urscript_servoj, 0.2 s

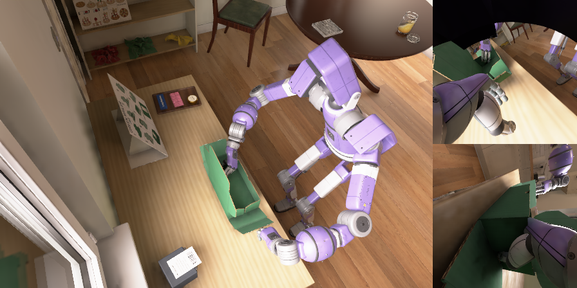R joints 53 42 -39 108 50 -43 -62, 551 -113 21, 69 -3 -72, 6 100 1, 0, tips 19 44 121, 23 55 124, 4 55 124, -12 55 121. L joints 80 47 -39 67 96 -93 -84, 529 301 65, 0 0 -100, 5 100 0, 44, tips 15 -17 124, 21 -76 125, 4 -76 125, -12 -77 122. Torso joints 388. Base. Camera 962 622 1377, -27 -53 -80, -90 43 3
servoj([0.9216, 0.7245, -0.6861, 1.8810, 0.8802, -0.7444, -1.0831]) # right
rq_move(255) # right
set_thumb([0.019, 0.044, 0.121]) # right
set_index([0.023, 0.055, 0.124]) # right
set_middle([0.004, 0.055, 0.124]) # right
set_ring([-0.012, 0.055, 0.121]) # right
servoj([1.3974, 0.8270, -0.6863, 1.1709, 1.6683, -1.6239, -1.4587]) # left
rq_move(139) # left
set_thumb([0.015, -0.017, 0.124]) # left
set_index([0.021, -0.076, 0.125]) # left
set_middle([0.004, -0.076, 0.125]) # left
set_ring([-0.012, -0.077, 0.122]) # left
set_torso([0.388])
set_base([0.000, 0.000, 0.0000])

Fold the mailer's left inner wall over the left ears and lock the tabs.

servoj([0.9000, 0.7230, -0.6936, 1.8620, 0.8665, -0.7054, -1.1075]) # right
set_thumb([0.019, 0.067, 0.109]) # right
set_index([0.020, 0.040, 0.118]) # right
set_middle([0.005, 0.049, 0.121]) # right
set_ring([-0.012, 0.053, 0.120]) # right
servoj([1.4241, 0.8159, -0.6811, 1.2394, 1.6710, -1.6405, -1.3658]) # left
rq_move(138) # left
